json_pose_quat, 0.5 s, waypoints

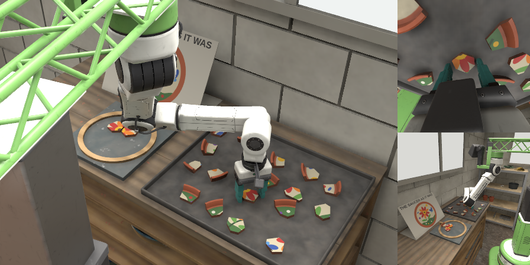R 537 -206 875, 0 0 -100, 59 -81 0, 60. Base. Camera -504 -438 1970, 72 27 -63, 36 -93 1
{"arm": {"position": [0.537, -0.206, 0.875], "rotation": [0.000, 0.950, 0.311, 0.001], "gripper": 0.060}, "base": [0.000, 0.000, 0.000]}

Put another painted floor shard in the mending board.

{"arm": {"position": [0.537, -0.206, 0.871], "rotation": [0.000, 0.950, 0.311, -0.003], "gripper": 0.020}}
